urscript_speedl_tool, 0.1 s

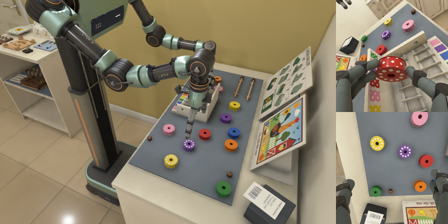R 99 553 587, 0 100 0, 41 0 91, 126, tips 0 -75 146, 12 74 147, -12 74 147. L 178 652 945, -22 51 -83, -63 58 52, 47, tips 0 32 145, 12 -29 145, -12 -34 146. Base. Camera 782, 0 66 76, 100 0 0

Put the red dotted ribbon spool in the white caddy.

speedl(in_tool([0.000, 0.000, 0.000, 0.00, 0.00, 0.00]), a=5) # right
rq_move(0) # right
set_thumb([0.000, 0.000, 0.000]) # right
set_index([0.000, 0.000, 0.000]) # right
set_middle([0.000, 0.000, 0.000]) # right
speedl(in_tool([-0.013, 0.001, 0.011, 0.30, 0.09, -0.60]), a=5) # left
rq_move(189) # left
set_thumb([0.000, 0.000, 0.000]) # left
set_index([0.000, 0.000, 0.000]) # left
set_middle([0.000, 0.000, 0.000]) # left
set_base([0.000, 0.000, 0.00])
